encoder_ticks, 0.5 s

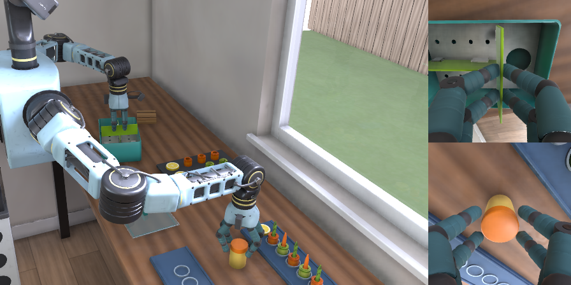R joints 42 76 -46 86 80 -86 51, 446 -494 64, 0 1 -100, 71 -70 0, 41, tips 19 -28 131, 19 29 131, -19 29 131, -19 -29 131. L joints 78 62 -84 131 -98 91 -37, 359 194 109, 0 2 -100, -27 -96 -2, 0, tips 18 7 130, 19 -5 129, -19 -5 130, -19 7 131. Torso joints 722. Base. Camera -103 -1266 856, 45 76 -47, 88 -48 6
2525,2915,1527,3029,2960,1068,2625,41,19,-28,131,19,29,131,-19,29,131,-19,-29,131,2935,2754,1094,3535,937,3085,1624,0,18,7,130,19,-5,129,-19,-5,130,-19,7,131,722,0,0,2048

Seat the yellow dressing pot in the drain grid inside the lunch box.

2528,2911,1527,3027,2956,1064,2626,30,19,-25,131,19,20,131,-19,18,131,-19,-18,131,2885,2750,1056,3514,871,3036,1615,0,18,-10,120,19,20,113,-19,24,111,-19,-24,110,721,0,0,2048
